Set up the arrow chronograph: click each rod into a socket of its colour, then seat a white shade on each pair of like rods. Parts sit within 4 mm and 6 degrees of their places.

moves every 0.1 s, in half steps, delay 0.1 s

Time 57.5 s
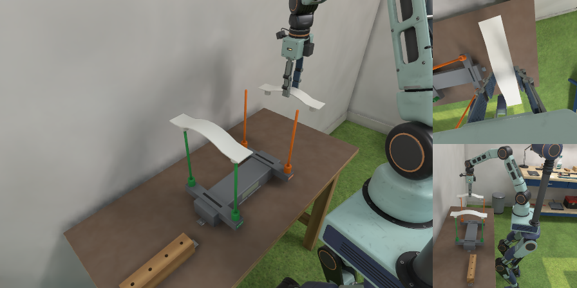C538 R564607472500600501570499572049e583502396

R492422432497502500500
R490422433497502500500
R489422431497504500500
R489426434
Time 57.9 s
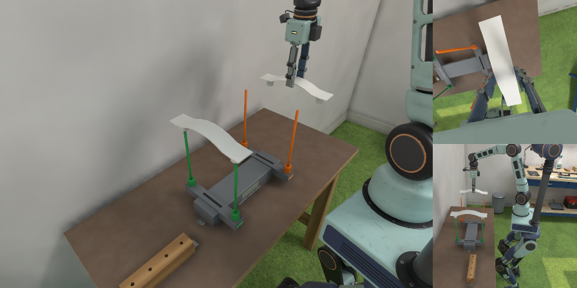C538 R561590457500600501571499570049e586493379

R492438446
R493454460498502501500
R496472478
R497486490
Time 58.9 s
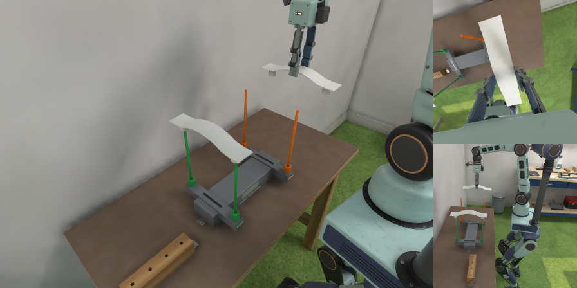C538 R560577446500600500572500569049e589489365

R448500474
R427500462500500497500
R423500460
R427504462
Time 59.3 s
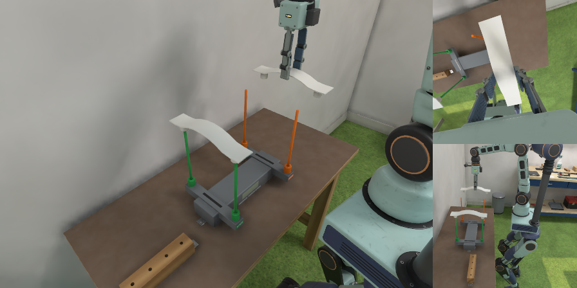C538 R550577441500600500572500569049e588489363

R440510470
R464522482500498503500
R485530493
R499532498
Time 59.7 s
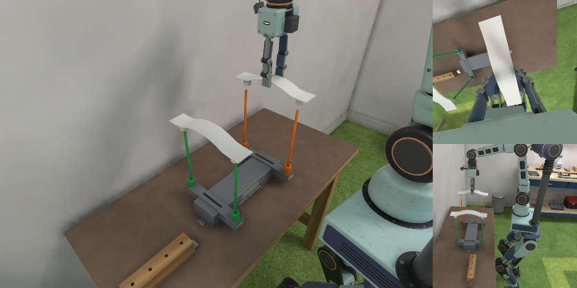C538 R537579434501600500572499569049e585489363

R500532500
R500530500
R500528500
R501518502
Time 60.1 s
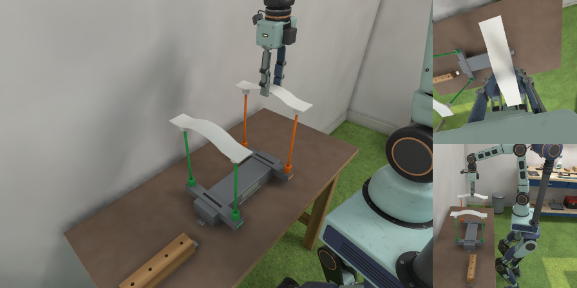C538 R537586434500600500572500570049e585490365

hold
hold
R500504500500500500529
hold
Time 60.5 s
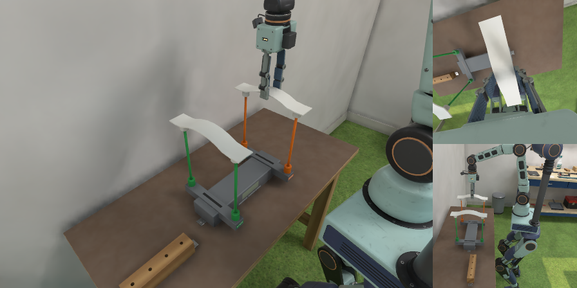C538 R537588434500600500572500570049e584490366

hold
hold
hold
hold
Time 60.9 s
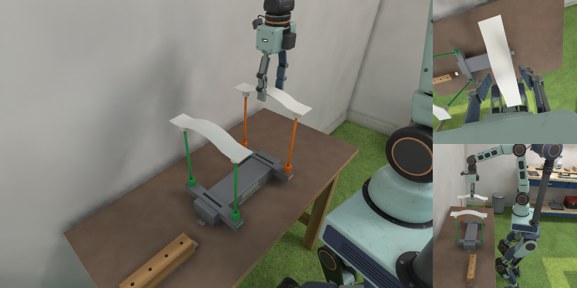C538 R537589434500600500572500570078e584490366

hold
hold
R500468500
R503434498
R515412487
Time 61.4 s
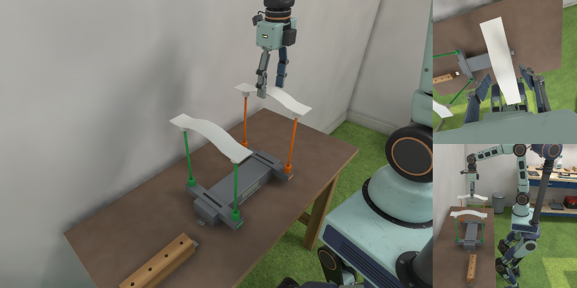C538 R537584434499600500572500570078e585490365

R525412474
R529430469
R526454471499500498500
R517476483
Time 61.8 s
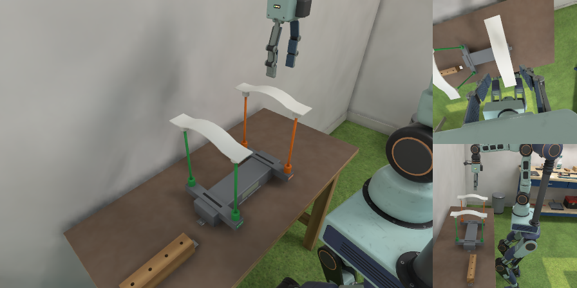C538 R542567429499600501572500570078e589488356

R508490491
R503498498
hold
hold
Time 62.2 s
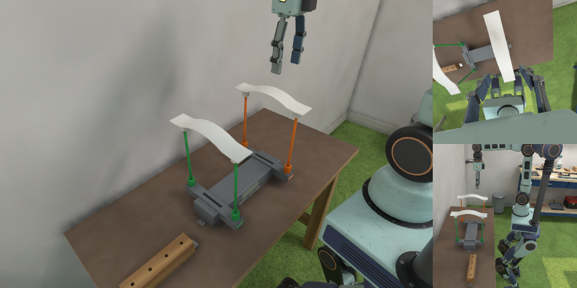C538 R544565427500600500572500570078e591488353

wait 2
R500498500
hold
R500500500
hold
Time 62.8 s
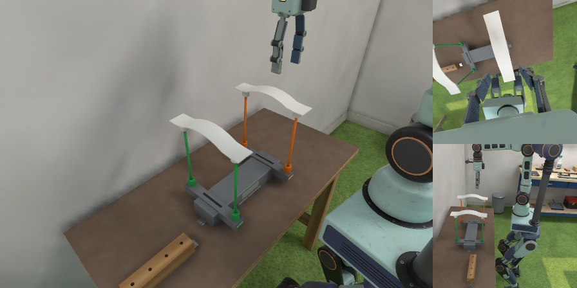C538 R544565427500600500572500570078e591488353

hold
hold
hold
hold
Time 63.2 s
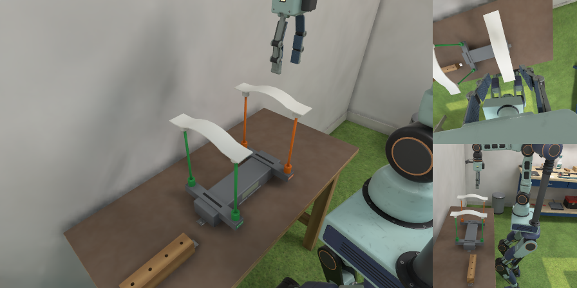C538 R544565427500600500572500570078e591488353

hold
hold
hold
hold
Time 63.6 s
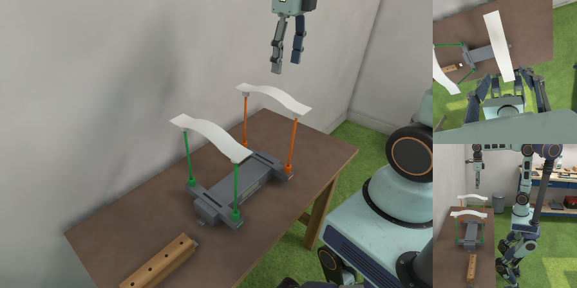C538 R544565427500600500572500570078e591488353

done
